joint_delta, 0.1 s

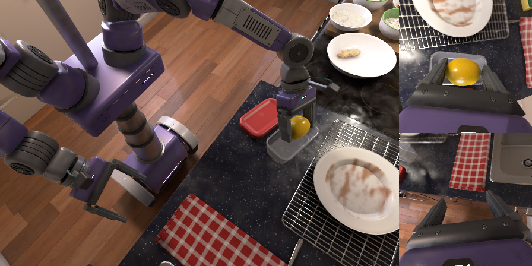R joints 12 13 -12 136 121 17 16, 442 -255 140, 65 21 -73, 30 -95 -1, 94. L joints -19 66 -51 63 62 48 122, 690 158 106, 43 -28 -86, -35 -93 13, 79. Torso joints 338. Camera 698 -237 685, -35 35 -87, 80 59 -9

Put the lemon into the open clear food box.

R500500500500500500499500 L498500499502500497503497
